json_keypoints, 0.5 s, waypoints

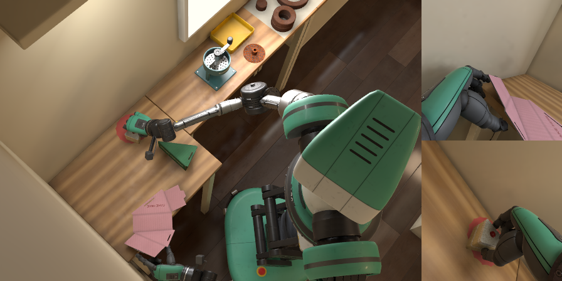R 593 -361 35, 13 -21 -97, 89 -41 21, 22, tips 15 20 124, 15 71 125, 6 44 67, -10 40 59, -21 39 54. L 543 84 30, 46 -77 -44, -88 -36 -30, 61, tips 15 5 124, 15 -99 125, 6 -43 74, -10 -40 66, -22 -39 59. Base. Camera 426 299 1635, -7 -35 -93, -100 8 4
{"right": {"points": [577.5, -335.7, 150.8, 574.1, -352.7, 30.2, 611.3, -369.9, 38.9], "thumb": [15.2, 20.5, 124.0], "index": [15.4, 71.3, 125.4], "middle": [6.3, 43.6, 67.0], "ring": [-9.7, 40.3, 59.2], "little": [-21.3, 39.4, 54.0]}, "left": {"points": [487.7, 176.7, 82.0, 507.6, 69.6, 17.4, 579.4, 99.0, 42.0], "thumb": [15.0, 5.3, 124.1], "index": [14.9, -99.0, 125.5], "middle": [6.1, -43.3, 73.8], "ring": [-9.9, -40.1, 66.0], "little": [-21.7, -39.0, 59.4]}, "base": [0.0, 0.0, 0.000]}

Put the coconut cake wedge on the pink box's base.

{"right": {"points": [563.9, -309.6, 190.8, 572.2, -328.3, 71.8, 597.9, -332.9, 77.3], "thumb": [16.0, 27.2, 123.2], "index": [16.2, 64.5, 124.3], "middle": [6.3, 44.6, 64.0], "ring": [-9.8, 40.4, 58.9], "little": [-21.3, 40.4, 52.3]}, "left": {"points": [487.9, 176.9, 80.3, 507.3, 69.2, 16.5, 578.9, 98.1, 41.1], "thumb": [15.0, 5.3, 123.9], "index": [15.0, -98.4, 125.1], "middle": [6.1, -43.3, 73.9], "ring": [-10.0, -40.8, 65.1], "little": [-21.5, -38.9, 59.3]}}
